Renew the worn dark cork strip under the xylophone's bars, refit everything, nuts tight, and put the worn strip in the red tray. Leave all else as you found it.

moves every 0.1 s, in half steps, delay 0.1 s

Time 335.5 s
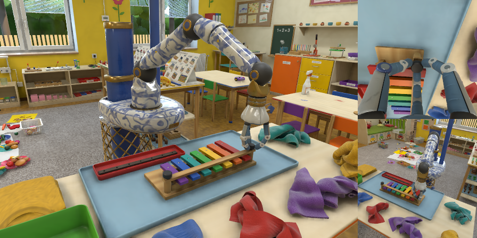C520 R562596451500600500494500400024t500479646i516509646m482509647e513500505

R498502499499608502500
R498502499499606502500
R498502499498606499500i495497498
R500502500498608499500
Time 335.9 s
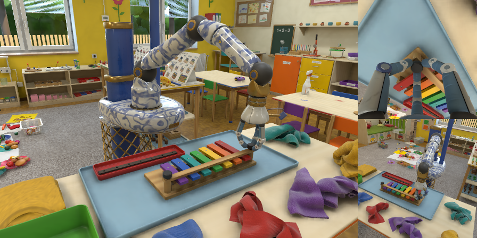C520 R562596451500600501425500434024t500480646i516510646m482509647e516502509

R500502500500608500500
R500502500500608500500e521510524
R498502499500608500500
R500502500499608502500
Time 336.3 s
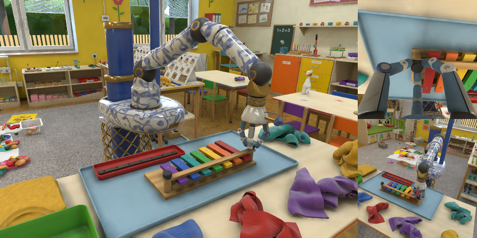C520 R562596451500600501400500508024t500480646i517509646m483510647e521504513

R500502500499600502500
R500500500498562499500
R498502499498524499500
Rt500504498i494498497m506495497
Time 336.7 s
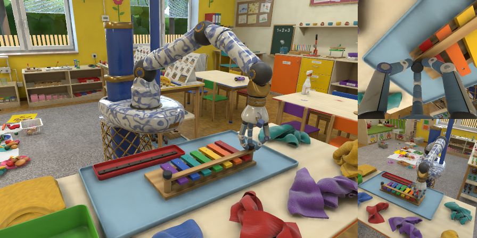C520 R562596451500600500421500561024t500480646i517509647m483510647e523505516

Rt500503499i495499498m505496498
R500500500i496499498m504497498
R500500500500498500500t500501500i499499500m502499500
R500502500500492500500t500499500i501500500m500501500
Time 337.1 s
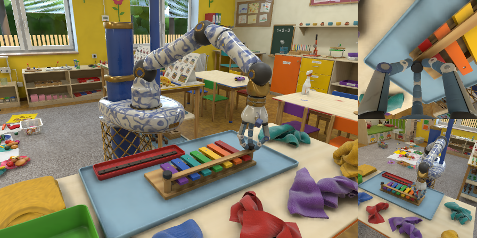C520 R562596451500600500421500561025t500480646i517510646m482510647e523505516

R500502500500474500500i501500500m499501500
R500502500500452500500t500498500i502501500m498501500
R500502500502426501500t500498500i502501500
R500502500502402501500i502501500m498501500
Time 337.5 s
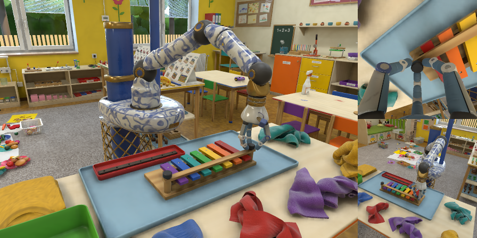C520 R562596451500600500408500539028t500478646i519511647m480511647e521504514

R500502500500392500500t500499500i503502500
R500502500500388500500t500499500
R500502500500388500500t500499500m499501499
R500502500502388501500t500499500
